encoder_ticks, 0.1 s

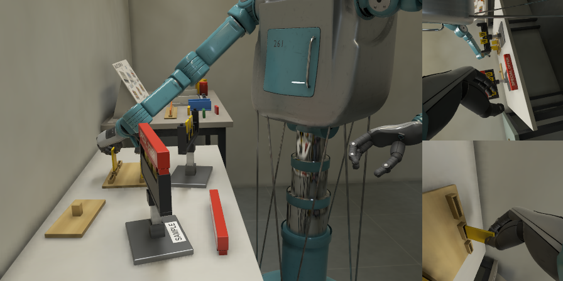R joints 47 19 -59 43 -7 -83 51, 512 -420 852, -40 -64 -66, 85 -52 0, 1, tips 15 40 124, 21 56 125, 4 56 126. L joints -19 94 -63 121 70 52 -84, 237 342 944, 82 4 -58, -17 97 -17, 33, tips 15 -23 124, 21 -71 125, 4 -71 125. Torso joints 420. Base. Camera 968 765 1216, -57 -78 -26, -80 59 -1
2583,2260,1377,2534,1964,1098,2627,1,15,40,124,21,56,125,4,56,126,1834,3115,1329,3425,2839,2637,1089,33,15,-23,124,21,-71,125,4,-71,125,420,0,0,2048

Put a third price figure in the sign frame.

2581,2316,1393,2679,2012,1026,2514,0,16,54,120,20,48,123,4,51,123,1834,3115,1329,3425,2839,2637,1090,34,16,-23,124,21,-71,125,4,-72,125,420,0,0,2048
